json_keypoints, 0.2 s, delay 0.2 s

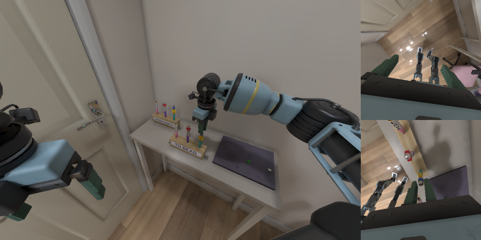R 567 -224 980, 0 0 -100, 58 -82 0, 18. L 329 160 1097, 0 0 -100, 0 -100 0, 110. Base. Camera 192 -22 1340, 78 -20 -60, -25 -97 0
{"right": {"points": [566.9, -224.1, 1100.0, 556.1, -208.4, 980.0, 578.2, -239.7, 980.0]}, "left": {"points": [329.0, 159.6, 1217.1, 329.1, 94.6, 1097.2, 329.0, 224.6, 1097.1]}, "base": [0.0, 0.0, 0.000]}

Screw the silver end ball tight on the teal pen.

{"right": {"points": [566.9, -224.1, 1100.0, 558.8, -212.3, 980.0, 575.5, -235.8, 980.0]}, "left": {"points": [329.1, 159.7, 1217.1, 329.2, 94.7, 1097.2, 329.1, 224.7, 1097.1]}}
